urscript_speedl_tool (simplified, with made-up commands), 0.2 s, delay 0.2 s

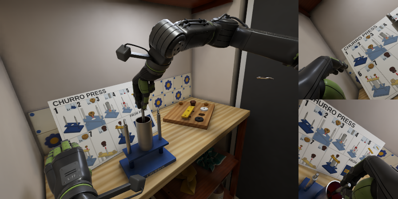R -36 165 433, -7 100 3, -51 -6 86, 0, tips 16 38 124, 24 53 126, 6 48 124, -11 43 56, -22 42 51. L -220 276 301, -45 64 63, 37 77 -52, 96, tips 15 12 123, 21 -106 124, 4 -106 125, -13 -107 122, -28 -104 102. Base. Camera 407, -3 32 95, 100 9 0

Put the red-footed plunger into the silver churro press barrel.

right: speedl(in_tool([-0.025, 0.013, -0.032, 0.00, 0.00, 0.00]), a=5)
right: rq_move(239)
right: set_thumb([-0.001, -0.027, 0.003])
right: set_index([0.004, 0.029, 0.004])
right: set_middle([-0.001, 0.024, -0.002])
right: set_ring([0.000, 0.000, 0.000])
right: set_little([0.000, 0.000, 0.000])
left: speedl(in_tool([0.000, 0.000, 0.000, 0.00, 0.00, 0.00]), a=5)
left: rq_move(0)
left: set_thumb([0.000, 0.000, 0.000])
left: set_index([0.000, 0.000, 0.000])
left: set_middle([0.000, 0.000, 0.000])
left: set_ring([0.000, 0.000, 0.000])
left: set_little([0.000, 0.000, 0.000])
set_base([0.000, 0.000, 0.00])
